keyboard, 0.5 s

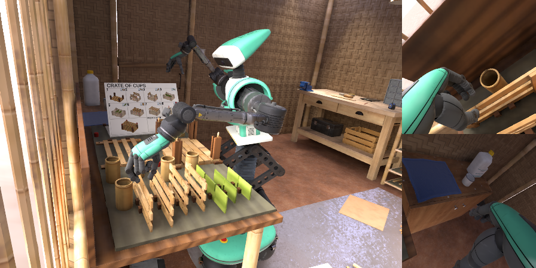R -159 178 1754, 0 100 -1, -89 0 46, 96, tips 15 -12 123, 21 106 124, 4 106 125, -13 107 122, -28 104 102. L -139 374 678, -2 100 -1, 91 2 41, 24, tips 15 -28 124, 24 -67 126, 6 -66 125, -10 -40 66, -21 -39 59. Base. Camera 512, 2 32 95, 100 -8 0

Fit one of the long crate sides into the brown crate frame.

L> d1 f17 q1
